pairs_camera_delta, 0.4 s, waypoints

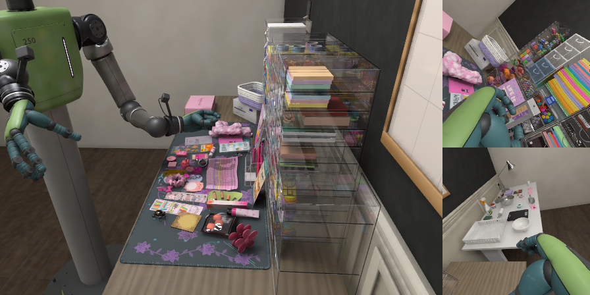R -337 9 642, 77 61 21, -23 56 -79, 96, tips 15 -12 123, 21 106 124, 4 106 125, -13 107 122, -28 104 102. L -4 -100 1107, 96 13 -23, -26 40 -88, 10, tips 17 -29 106, 17 -65 108, 6 -43 74, -10 -40 66, -21 -39 60. Camera 655, -2 -88 -48

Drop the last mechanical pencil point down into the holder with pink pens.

R: position x=+0 y=+0 z=+0 | L: position x=-22 y=-3 z=-3 rotation rx=+0.6 ry=-3.1 rz=+5.5 grip=-1 thumb thumb_x=+0 thumb_y=+1 thumb_z=+0 index index_x=+0 index_y=+0 index_z=-1 middle middle_x=+0 middle_y=+0 middle_z=+0 ring ring_x=+0 ring_y=+0 ring_z=-1 little little_x=+0 little_y=+0 little_z=+0
